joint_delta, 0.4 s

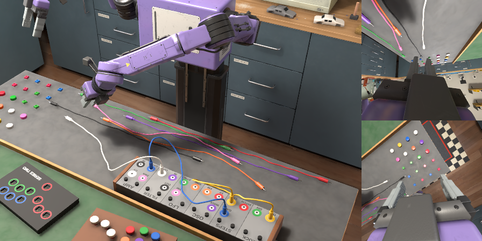R joints 66 117 138 127 66 103 -170, 354 -480 256, 39 -19 -90, -43 -90 0, 94. L joints 115 5 55 76 -2 -54 110, 502 -127 131, -11 -61 -78, 89 -41 20, 20. Torso joints 727. Base. Camera 1394 691 972, -70 -37 -62, -46 89 0

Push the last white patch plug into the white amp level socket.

R500500501500500501500500 L345458532421557605483500 B500500500
